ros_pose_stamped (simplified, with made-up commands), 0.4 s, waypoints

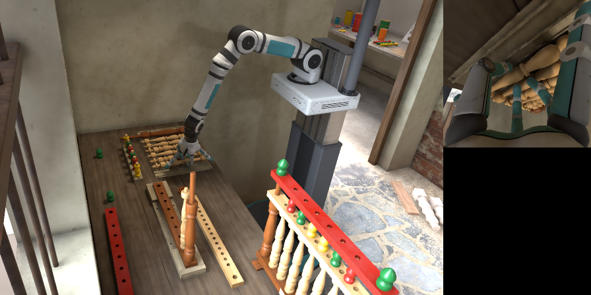R 605 -61 30, 1 -31 -95, 0 -95 31, 39, tips 0 -27 147, 111 -36 131, 16 22 147, -16 22 147, -113 -37 129. Base. Camera 1078 1321 1004, -37 -77 -52, -92 39 7
pose: {position: {x: 0.6047, y: -0.0614, z: 0.0302}, orientation: {x: 0.987, y: 0.003, z: 0.002, w: 0.158}}
gripper: {position: 0.0389}
thumb: {thumb_x: 0.0000, thumb_y: -0.0274, thumb_z: 0.1466}
index: {index_x: 0.1113, index_y: -0.0360, index_z: 0.1307}
middle: {middle_x: 0.0163, middle_y: 0.0224, middle_z: 0.1467}
ring: {ring_x: -0.0160, ring_y: 0.0221, ring_z: 0.1468}
little: {little_x: -0.1128, little_y: -0.0368, little_z: 0.1292}
base: {forward: 0.0000, left: 0.0000, turn_left: 0.000}

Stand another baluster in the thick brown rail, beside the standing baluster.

pose: {position: {x: 0.6046, y: -0.0633, z: 0.0233}, orientation: {x: 0.988, y: 0.000, z: -0.001, w: 0.158}}
gripper: {position: 0.0359}
thumb: {thumb_x: 0.0000, thumb_y: -0.0252, thumb_z: 0.1465}
index: {index_x: 0.1130, index_y: -0.0367, index_z: 0.1285}
middle: {middle_x: 0.0153, middle_y: 0.0204, middle_z: 0.1467}
ring: {ring_x: -0.0150, ring_y: 0.0201, ring_z: 0.1468}
little: {little_x: -0.1125, little_y: -0.0363, little_z: 0.1293}
